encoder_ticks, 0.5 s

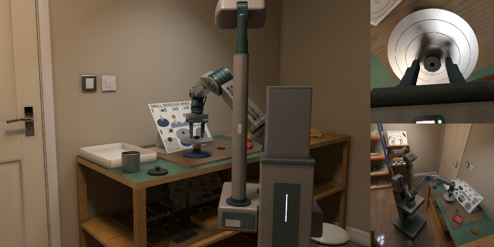R joints -66 41 -44 76 29 74 173, 507 385 117, 0 1 -100, 48 -88 -1, 50. Torso joints 388. Base. Camera -1281 130 419, 98 17 -13, 17 -98 0
1293,2518,1547,2912,2379,2887,4014,50,388,0,0,2048

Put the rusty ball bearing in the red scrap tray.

1284,2514,1517,2896,2393,2912,4008,50,388,0,0,2048
